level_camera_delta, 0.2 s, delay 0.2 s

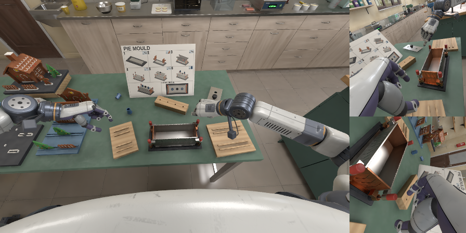R 128 529 380, 1 88 47, -99 -4 10, 38, tips 15 10 124, 15 83 125, 7 43 74, -10 40 66, -21 39 59. L -279 448 277, 46 88 -11, -71 29 -64, 26, tips 15 -18 124, 15 -75 126, 7 -44 74, -10 -40 66, -22 -39 59. Base. Head -3 55. Camera 646, 0 82 57, 100 0 0

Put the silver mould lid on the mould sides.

R554519586501484498501t500500500i500499499m500500500r500500500l500500500 L500500501500500500501t500500500i500499499m500500500r500500500l500500500 B500500500 E500500
